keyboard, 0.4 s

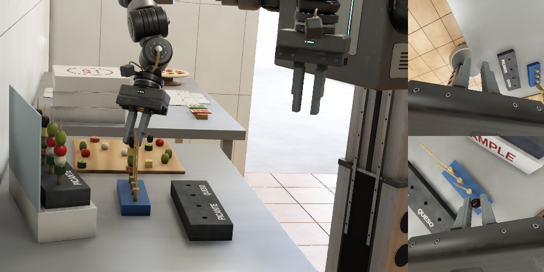R -133 363 1395, -16 87 -47, -94 0 33, 17. L 183 191 1038, 0 100 0, -91 0 42, 20. Camera 490, 2 24 97, 100 -7 0

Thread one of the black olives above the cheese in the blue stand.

R> z13
